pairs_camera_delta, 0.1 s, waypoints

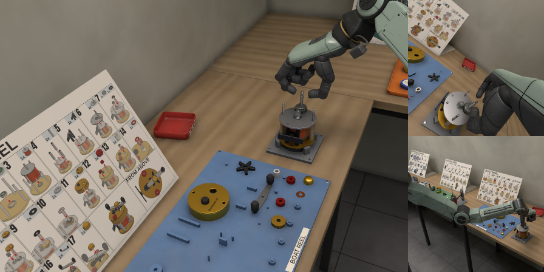R 236 -97 954, 3 79 61, -88 -27 39, 14, tips 22 33 129, 23 79 131, 7 53 89, -13 48 80. Base. Camera 635, -8 -80 -60

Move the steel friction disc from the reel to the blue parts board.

position x=+0 y=+2 z=+1 rotation rx=+0.3 ry=+0.1 rz=+0.0 grip=-2 thumb thumb_x=+1 thumb_y=+1 thumb_z=-1 index index_x=+0 index_y=-1 index_z=+0 middle middle_x=+1 middle_y=+0 middle_z=+0 ring ring_x=-1 ring_y=+0 ring_z=+0 | base forward=+0 left=+0 turn_left=+0.0
